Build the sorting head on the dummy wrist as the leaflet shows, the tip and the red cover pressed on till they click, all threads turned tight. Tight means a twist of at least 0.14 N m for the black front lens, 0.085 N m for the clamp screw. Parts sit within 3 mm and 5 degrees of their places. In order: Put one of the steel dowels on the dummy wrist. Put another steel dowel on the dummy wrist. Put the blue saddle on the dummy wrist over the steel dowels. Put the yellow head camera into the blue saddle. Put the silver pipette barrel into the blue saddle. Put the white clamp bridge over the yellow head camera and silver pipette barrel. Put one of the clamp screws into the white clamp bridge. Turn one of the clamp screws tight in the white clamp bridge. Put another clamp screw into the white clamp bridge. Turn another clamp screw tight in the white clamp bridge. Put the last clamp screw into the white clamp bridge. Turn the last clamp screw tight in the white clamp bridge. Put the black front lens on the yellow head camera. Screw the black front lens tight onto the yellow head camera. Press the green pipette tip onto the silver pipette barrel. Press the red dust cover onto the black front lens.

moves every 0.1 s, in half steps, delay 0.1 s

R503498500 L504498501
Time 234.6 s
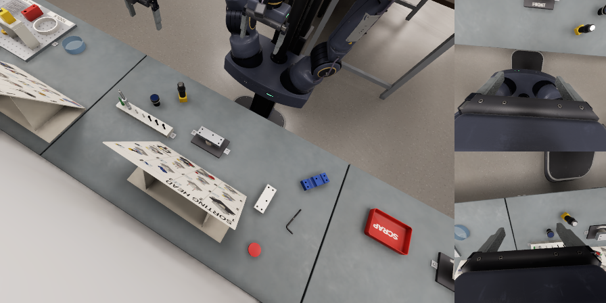C567 R438637436500600500586500449110e502572481 L538618396500600500414500551110e615568406

B503496500
B511485501
L497500500 B520473503
R493504501 B525466503
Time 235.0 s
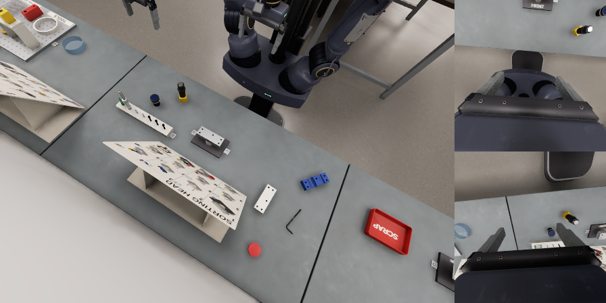C567 R432636434500600500586500450110e494572480 L532618395500600500414500550110e608568405

B523469502
B516478502
hold
hold
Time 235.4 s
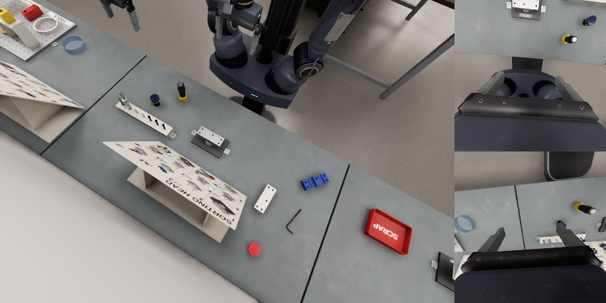C567 R418637432501600500587500450110e483572478 L518619393501600500413500550110e597568404

hold
hold
hold
hold
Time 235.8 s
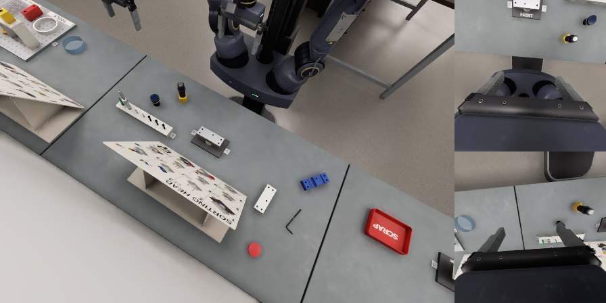C567 R419637432500600500587500450110e483572478 L519618393500600500413500550110e597568404

hold
R507502487500496500500 L514508491500498500500
R508508469500488500460 L527518479500494500460
R512518442500468500460 L545532457500482500460
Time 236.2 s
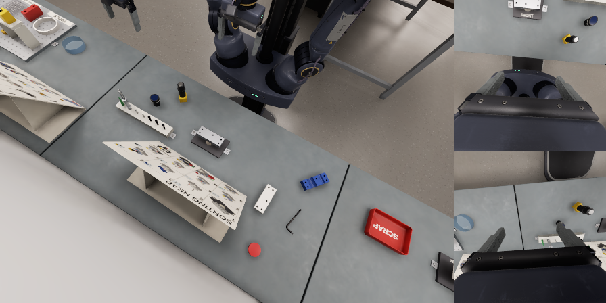C567 R420637430501600500588500452110e482572477 L521620392500600500413500549110e597568404

R516526424499448501460 L562544443500470500460
R521536408499428501500 L574554427500454500460
R522542398499416501500 L581560423499442501500
R522546392499410501460 L584564420499434501500
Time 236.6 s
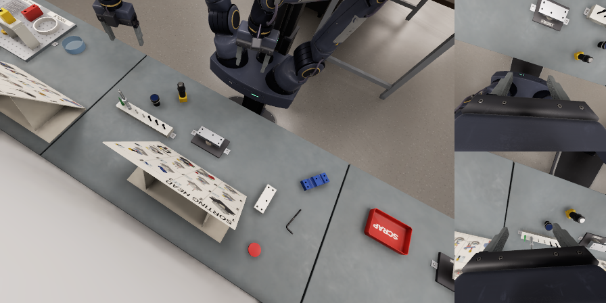C567 R424646410500600500600500502080e477574465 L536632377500600500402500518070e610569403

R520546394499408501460 L584562420500430500500
R520550394499410501460 L583562422500428500500
R520554394500412500460 L584562420499426499500
R520560397500414500464 L584562420499426499500
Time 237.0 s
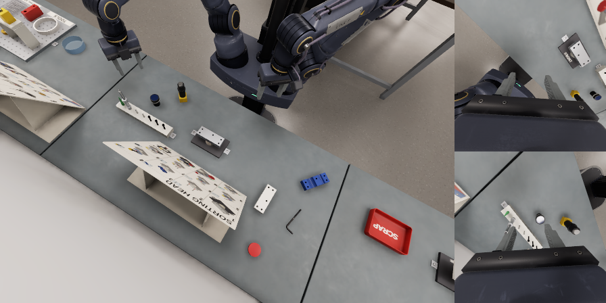C567 R428657387500600501577499564046e471580450 L554646360500600500406500465062e617570403

R518566402497420500500 L583564419499424499500
R515574422497436500500 L583564419500424500500
R510580445499454501500 L583562419499426499500
R504570470499474501500 L583562419497426500500
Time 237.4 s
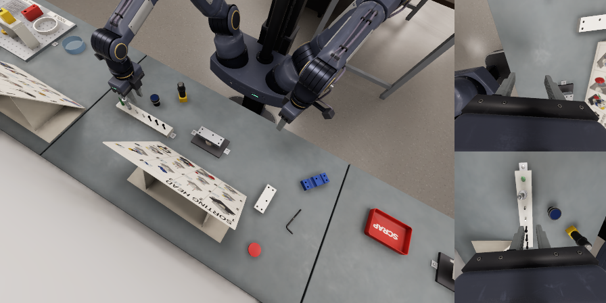C567 R431673370500600501538499592024e466589435 L572660342500600501440501420062e615570400

R503552489 L581564420497426500500
R500532500 L581562420499426499500
R500520503 L583562419499428499500
R500510503 L583564416497430500500e444528423
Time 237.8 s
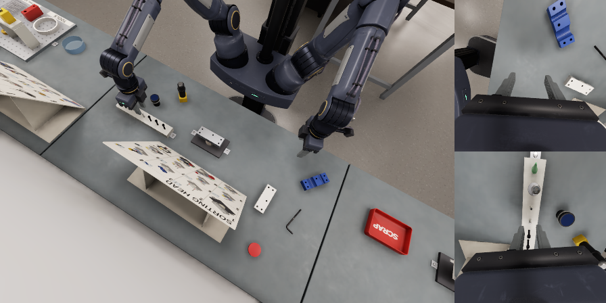C567 R432681368500600500534500594024e464592433 L590674325501600501490501400062e605573389

R501504501 L580562419499436501500e451538415
L574558425499448501500
L563550436497464500500
L546536453497480500500
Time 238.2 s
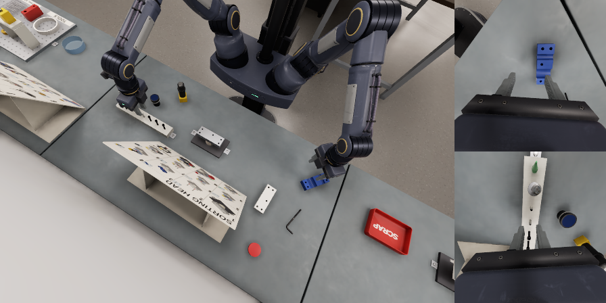C567 R432682368500600500534500594024e464592433 L607687309500600501530501405062e598581372

L529522470499492499500
L514510486
L503502497499500501500
L499498501499500501500
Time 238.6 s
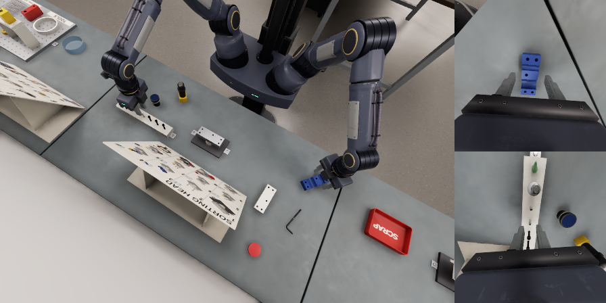C567 R432682368500600500535500594024e464592433 L611690305501600500533500406062e598585367

hold
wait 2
R500498503
L500496503
R501498504
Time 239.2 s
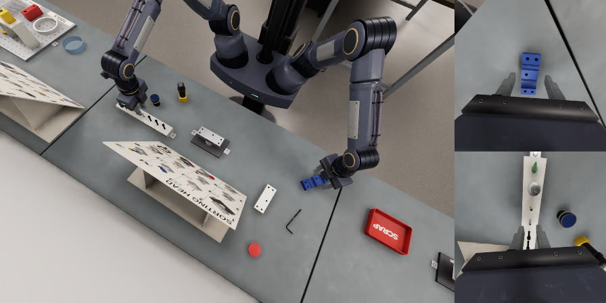C567 R432682368500600500535500594024e464592433 L611690305500600500533500406062e598585367

hold
R500498503
hold
R499508501500498500500
R497526503
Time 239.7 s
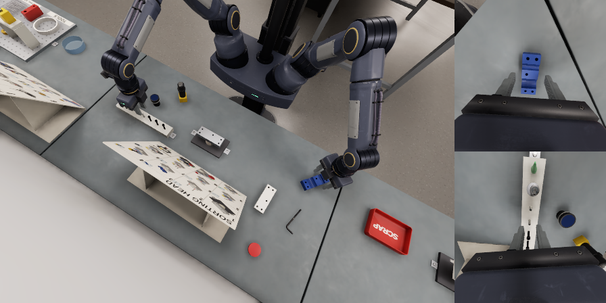C567 R432682368500600500535500594024e464592433 L610690305500600500533500406062e598585368

R497540503 L499498501
R499544501
R500534503
R500516503
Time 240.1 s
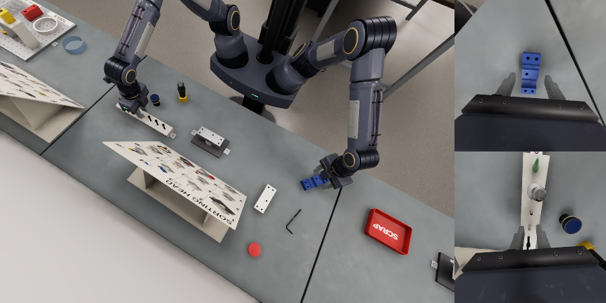C567 R431690368500600500534500594024e462595431 L610689305500600500533500406062e598585368

hold
hold
R501498501500500500476
hold
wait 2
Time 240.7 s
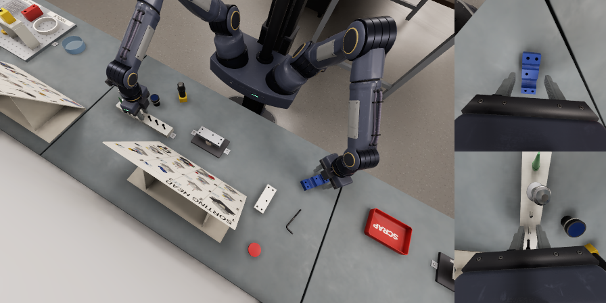C567 R431691368500600500534500594024e462595430 L610689305500600500533500406062e598585368

hold
hold
hold
hold
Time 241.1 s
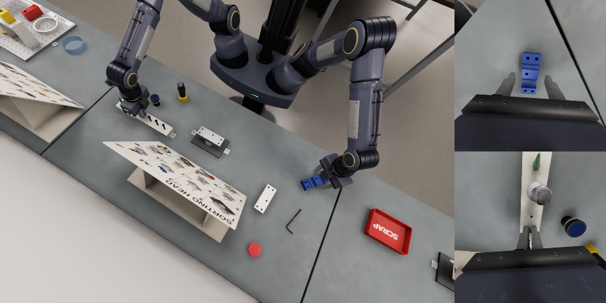C567 R431691368500600500534500594005e462595430 L610689305500600500533500406062e598585368

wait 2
R500480503
R500460503
R504436501
R511422497
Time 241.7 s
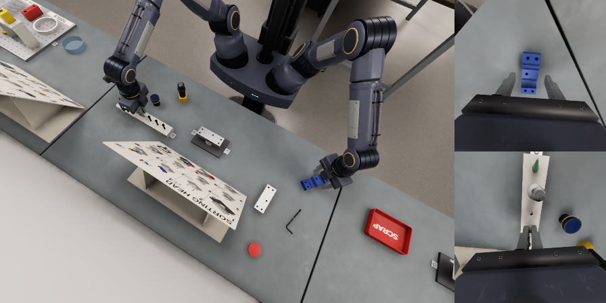C567 R431684368500600500534500594005e463593432 L610689305500600500533500406062e598585368

R541418484
R573424471
R603440461
R617456455
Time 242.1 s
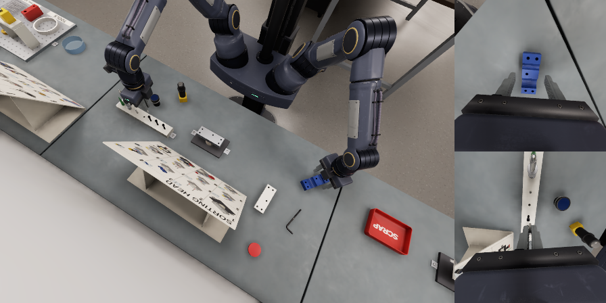C567 R445668363500600500534500594005e470587434 L610689305500600500533500406062e598585368

R626468450
R627478448
R626486450e552498461
R627492451
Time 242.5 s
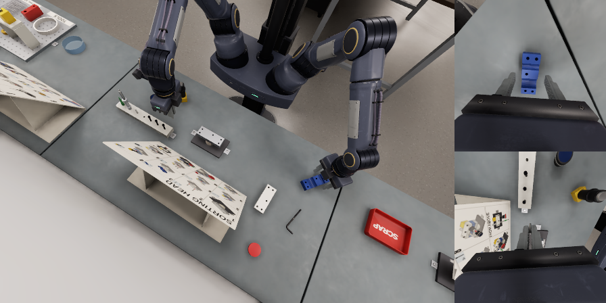C567 R469664353500600500534500594005e478585429 L610689305500600500533500406062e598585368

R628500450
R624510451499500499500
R617522455
R603534461
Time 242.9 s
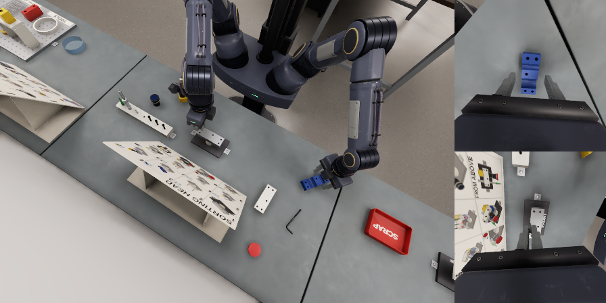C567 R499666341500600500534500594005e492588417 L610690305500600500533500406062e598585368

R571542474
R539544486
R513532496
R504520501
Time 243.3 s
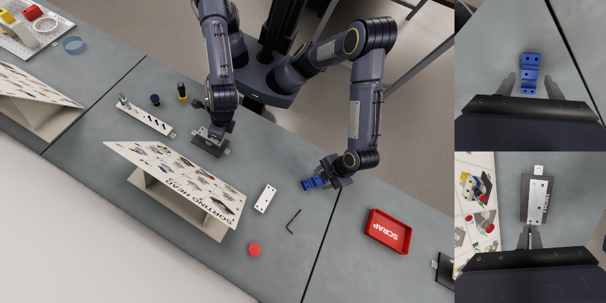C567 R510674337500600500534500594005e497591412 L610690305500600500533500406062e598585368

R500508503
R497504503
R497502503 L500498503
hold
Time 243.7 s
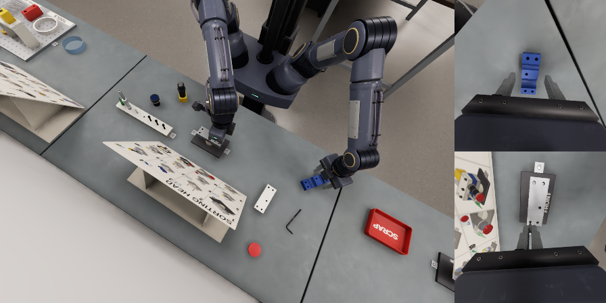C567 R510676337500600500534500594005e497592411 L610690305500600500533500406062e598585368

hold
hold
hold
hold
R499498504
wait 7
R497500503
R497504503
R497508503
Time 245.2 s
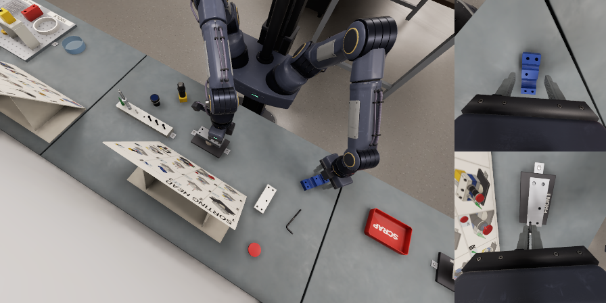C567 R510676337500600500534500594005e497592411 L610690305500600500533500406062e598585368

R499510501
R500510503
R500510503
R499510501499500501500
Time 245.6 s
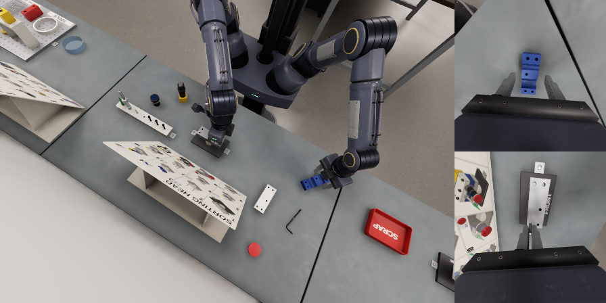C567 R509678337500600500534500594005e497593410 L610690305500600500533500406062e598585368

R500510503
R500510503
R499508501
hold
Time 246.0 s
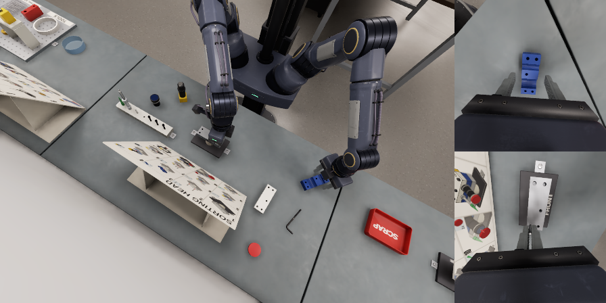C567 R509681337500600500534501594005e497594410 L610690305500600500533500406062e598585368

hold
R500498503
hold
hold
hold
R500498503500500500517
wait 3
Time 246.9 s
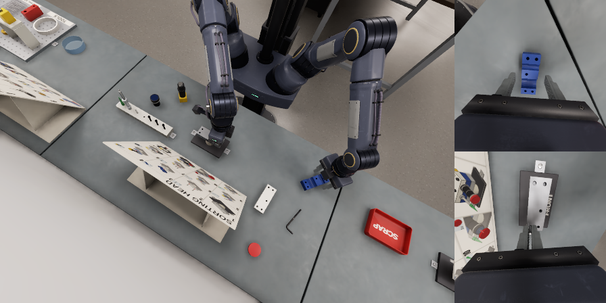C567 R509681337499600500534500594005e497594410 L610690305500600500533500406062e598585368

hold
hold
R497494503
R497480503
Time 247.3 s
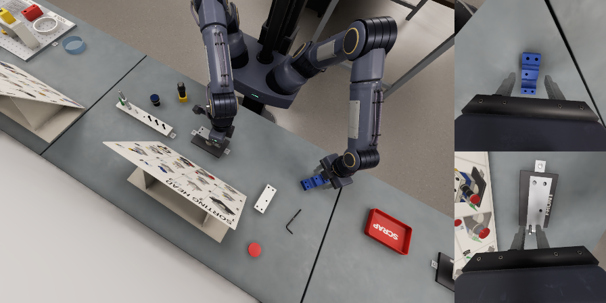C567 R510681337499600500534500594022e497594410 L610690305500600500533500406062e598584368

R497464503
R494454506
R479454513500502500503
R451464524500506500500
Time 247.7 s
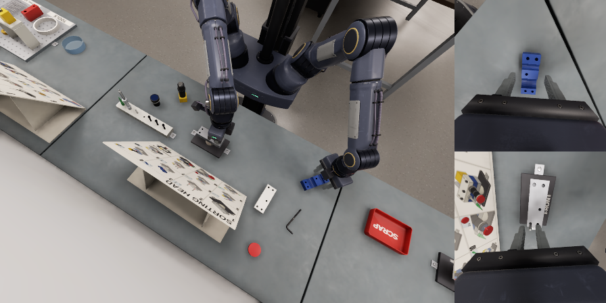C567 R508673337499600500534501594022e496591413 L610690305500600500533500406062e598584368

R421478535500510500500
R397488545500512500500
R389494550500512500500
R384498552500514500500
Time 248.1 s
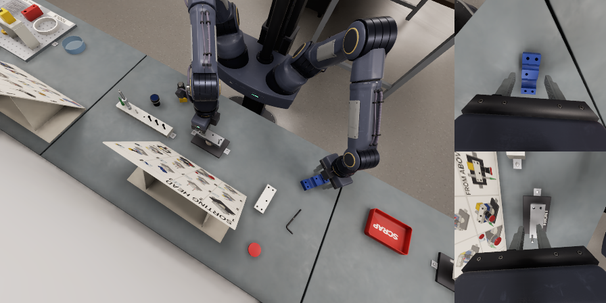C567 R490669345499600500541501591025e487586421 L610690305500600500533500406062e598585368

R383500553500514500500
R380504553500514500500
R384506552500514500500
R384506552500514500500
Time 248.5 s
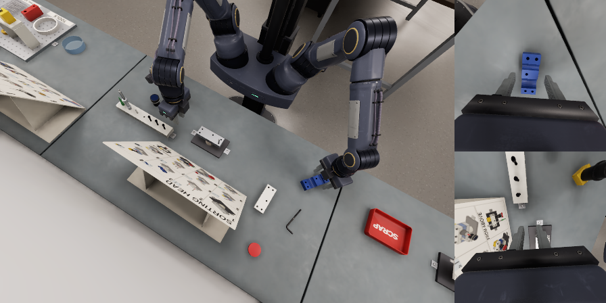C567 R465670355500600500550501587025e477585430 L610689305500600500533500406062e598585368

R384508552500514500500
R384512552500514500500
R386516550500514500500
R397520545500512500500
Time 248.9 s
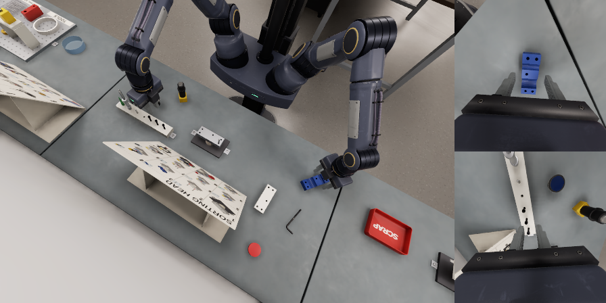C567 R440672366500600500559500581025e468588434 L610689305500600500533500406062e598585368

R413528540500510500500
R444534526500506500500
R469532514
R489524506
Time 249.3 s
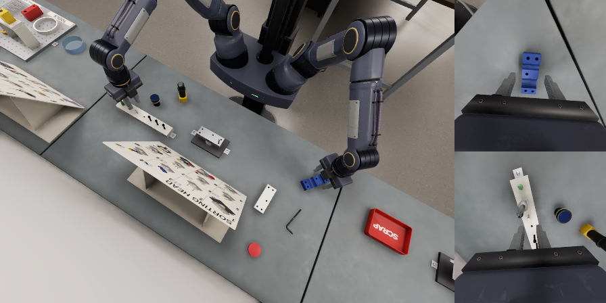C567 R424679372501600500563500577025e462592435 L610689305500600500533500406062e598585368

R499514504
R503508503
hold
R500500500
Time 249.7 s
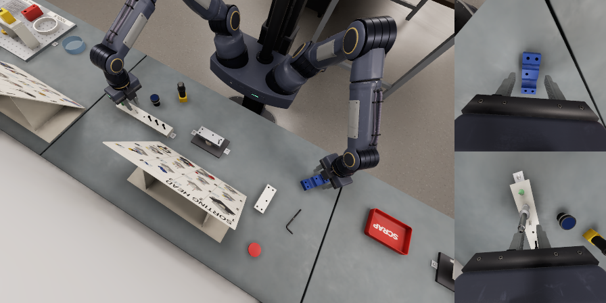C567 R423682373501600500563500577025e462593434 L610689305500600500533500406062e598585368

hold
R501498501500502500500
hold
hold
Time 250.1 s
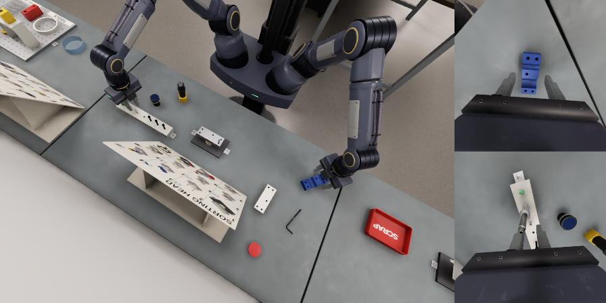C567 R423682372501600500564500577025e462593434 L610689305500600500533500406062e598585368

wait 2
R501500501
R503500500
hold
R501498501
hold
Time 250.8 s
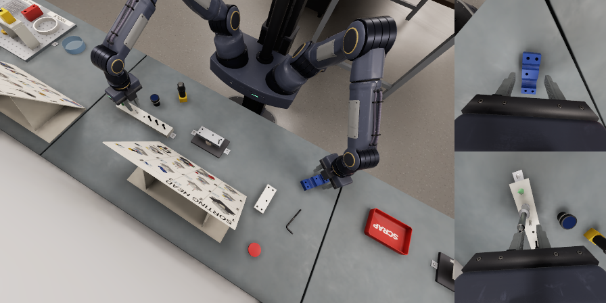C567 R424682372500600500564500577025e462593434 L610689305500600500533500406062e598585368

hold
R500512503
R500530503500500503500
R500542503
R501542501
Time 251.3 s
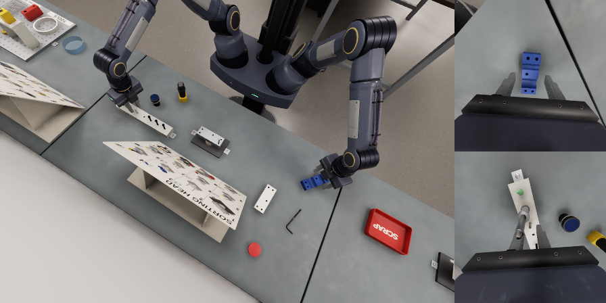C567 R424686372499600500564500577025e461594433 L610689305500600500533500406062e598585368

R500528503
hold
R500500503500500500500
R501498501500500500475
hold
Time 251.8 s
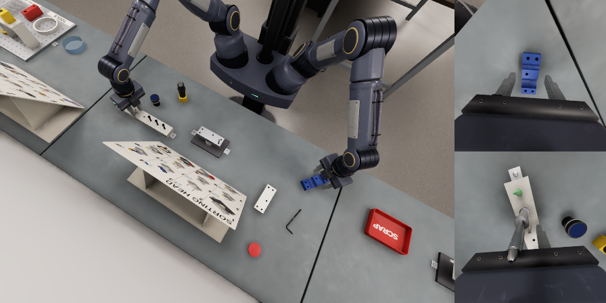C567 R424691372499600500564500577025e460596432 L610689305500600500533500406062e598585368

hold
hold
hold
hold
hold
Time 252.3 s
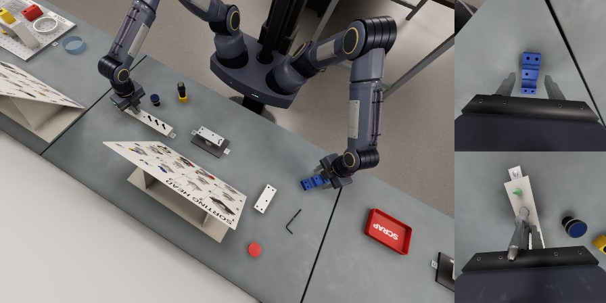C567 R424691372499600500564500577005e460596432 L610689305500600500533500406062e598585368

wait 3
R500480503
R500460503
R503440500
R511432497500508500500
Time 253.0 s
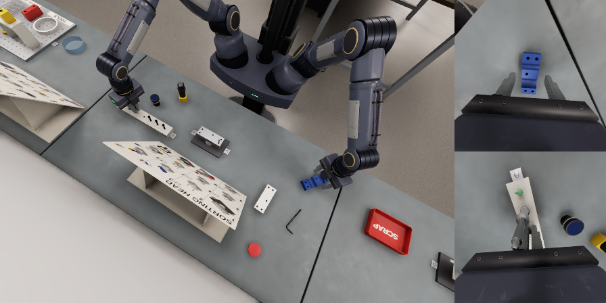C567 R424686372499600500564500577005e462593434 L610689305500600500533500406062e598585368

R541438487500528500500e537472497
R572448475500552500500
R602460463501574499500
R618472457501588499500
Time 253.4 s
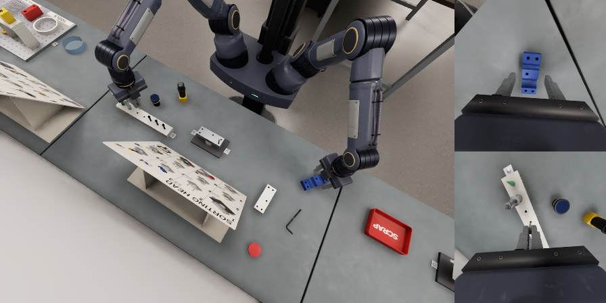C567 R434674368499600500583501556005e472586433 L610689305500600500533500406062e598585368

R626482455500594500500
R628486455499598499500
R628488455499598499500
R627492454499596499500
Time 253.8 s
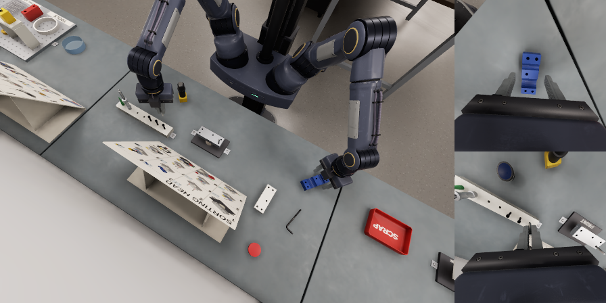C567 R458670360499600500600501499005e483583429 L610689305500600500533500406062e598585368

R620498455499590499500
R609506461500584497500
R579518474501562499500
R551526483500540500500
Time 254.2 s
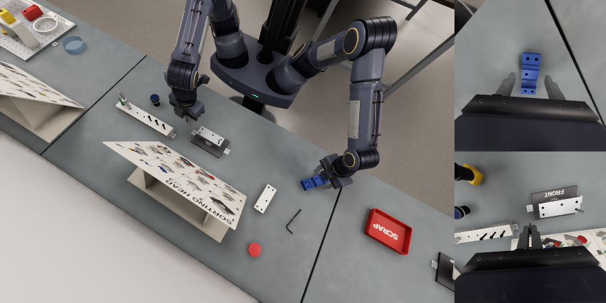C567 R486671350500600501574500432005e501583421 L610690305500600500533500406062e598585368

R521524493499520499500
R506516500
R500510503
hold
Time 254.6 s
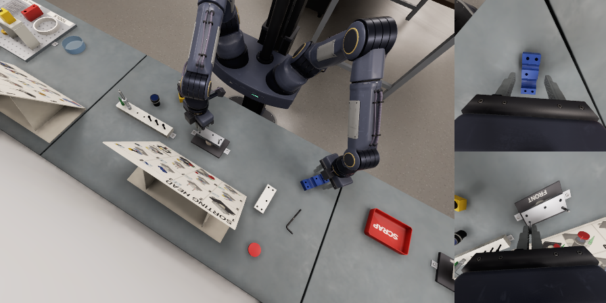C567 R491675348500600500564500423005e502585418 L610690305500600500533500406062e598585368

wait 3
R499500504
R497500503
R497498503
hold
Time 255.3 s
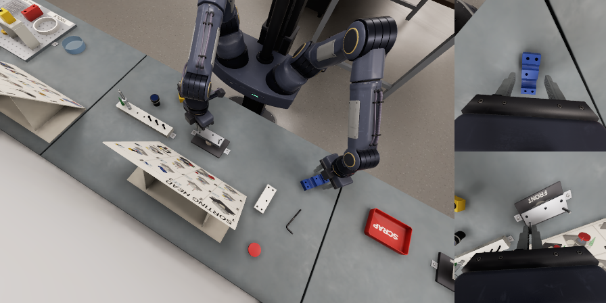C567 R490676348500600500564500424005e502585418 L610690305500600500533500406062e598585368

hold
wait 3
R499502504
R499504504499500501500
R497508503
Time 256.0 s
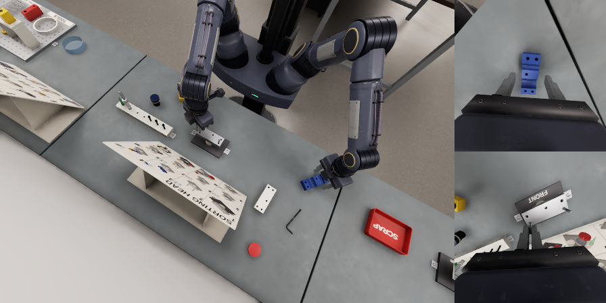C567 R490676348500600500565500424005e502584419 L610690305500600500533500406062e598585368

R499508501
R499510501
R500510503
R499510504
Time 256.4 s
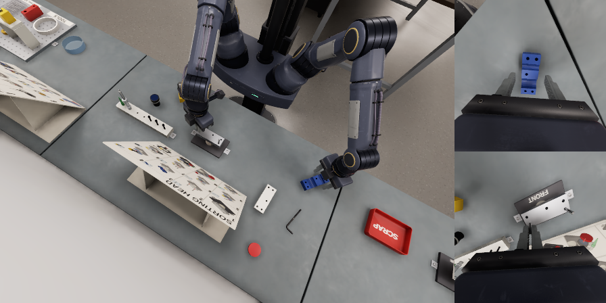C567 R490679348500600500565500424005e502585418 L610690305500600500533500406062e598585368

R500510503
R499510501
R499510501
R499508504
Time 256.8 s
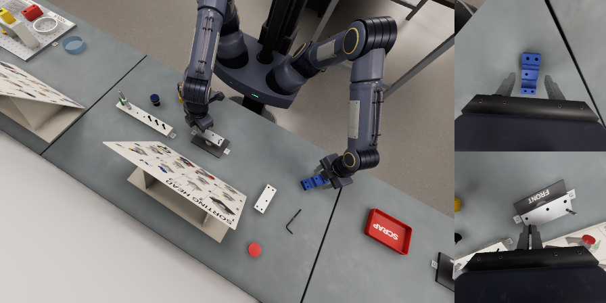C567 R490681348500600500565500424005e502586417 L610690305500600500533500406062e598585368

hold
hold
R499498501500500500500
hold
hold
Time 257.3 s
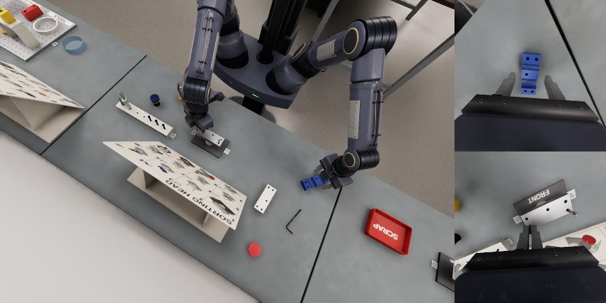C567 R490681348500600500565500424005e502586417 L610690305500600500533500406062e598585367

hold
R500500503499500501517
hold
hold
hold
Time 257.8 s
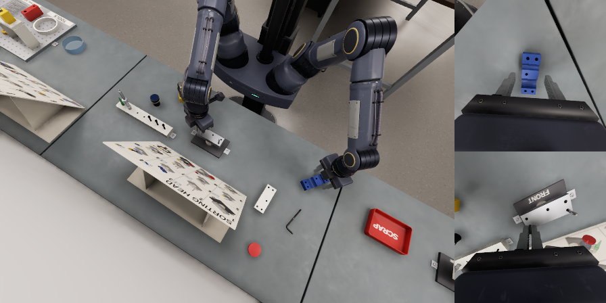C567 R490681348500600500564500424017e502586417 L610690305500600500533500406062e598585368

R499496501 L500500503
R499486504 L497512503
R499472504501500499528 L494530503
R497456509501496499500 L494540503
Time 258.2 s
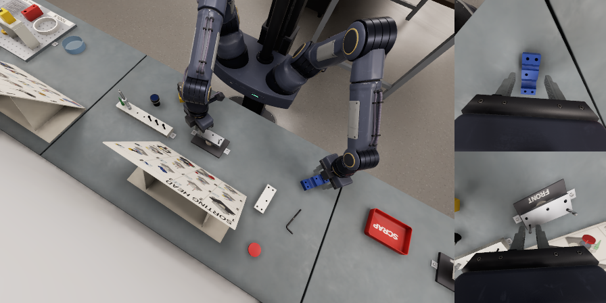C567 R490679348500600500564500424028e502585418 L610692305500600500534500406062e598586366

R493442516500492500500 L497540503500500500460
R482442544500474500500 L500524503500500500460
R469454574500456500500 L500508503500500500460
R458470599500440500500 L499498501
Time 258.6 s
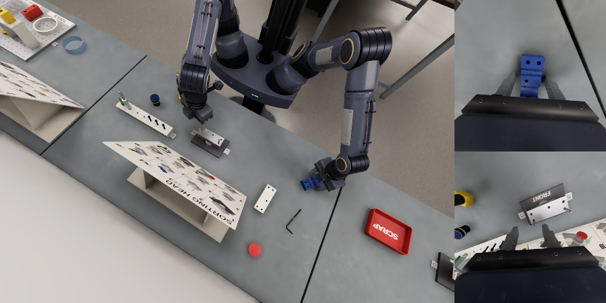C567 R487668354500600500574500433050e498578429 L610699305500600501534501406061e597588363

R453482613500428500500 L499496501499500499460
R449492623500422500500 L499498501499500499460
R449500621500422500500 L499498501500500500500
R454508609501430501500
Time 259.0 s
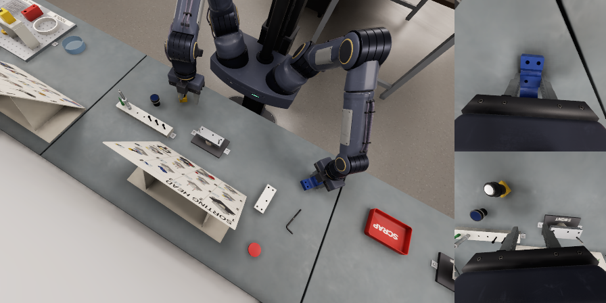C567 R478665375500600499596500473050e491573445 L610699305501600500534500406040e597588363

R460514598501438501500
R471514572500460500500
R481512551500478500500
R490506527
